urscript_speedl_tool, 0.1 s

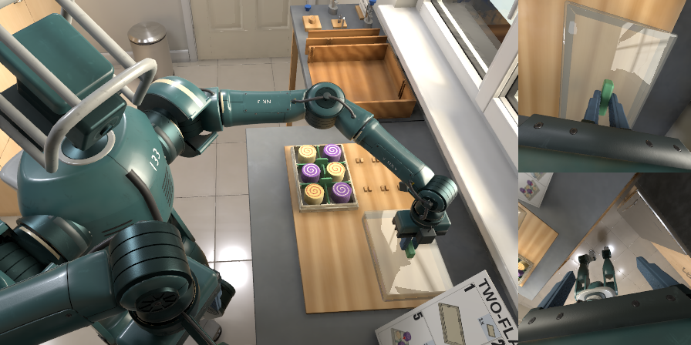R -93 525 159, 0 100 0, -52 0 -86, 110. L 368 878 496, 0 100 0, 100 0 7, 16. Base. Camera 947, 0 77 64, 100 0 0

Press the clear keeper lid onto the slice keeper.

speedl(in_tool([0.000, 0.000, 0.000, 0.00, 0.00, 0.00]), a=5) # right
rq_move(0) # right
speedl(in_tool([0.000, 0.000, 0.000, 0.00, 0.00, 0.00]), a=5) # left
rq_move(255) # left
set_base([0.000, 0.000, 0.00])
